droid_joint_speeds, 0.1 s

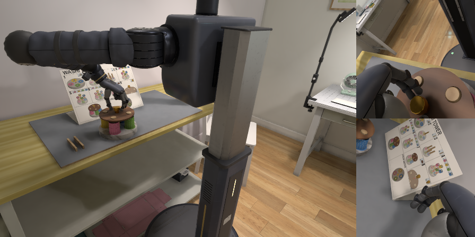R joints 63 60 -57 112 89 -67 -12, 495 -197 248, 0 0 -100, 52 86 0, 54, tips 15 12 125, 24 81 125, 7 82 126, -10 40 66, -22 40 59. L joints 88 56 -109 109 122 -63 -87, 383 188 131, 0 0 -100, 57 82 0, 33, tips 15 -23 125, 24 -71 125, 7 -71 125, -10 -40 66, -22 -40 59. Torso joints 764. Base. Camera -491 569 550, 67 -59 -45, -64 -77 4

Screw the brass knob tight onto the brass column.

[0.00, 0.00, 0.00, 0.01, -0.01, 0.00, 0.01, 0.43, 0.000, 0.000, 0.000, 0.000, 0.000, 0.000, 0.000, 0.000, 0.000, 0.000, 0.000, 0.000, 0.000, 0.000, 0.000, 0.07, 0.57, -0.16, 0.64, -0.85, 1.13, 1.95, 0.66, 0.000, 0.000, 0.000, 0.000, 0.000, 0.000, 0.000, 0.000, 0.000, 0.000, 0.000, 0.000, 0.000, 0.000, 0.000, 0.002, 0.000, 0.000, 0.00]
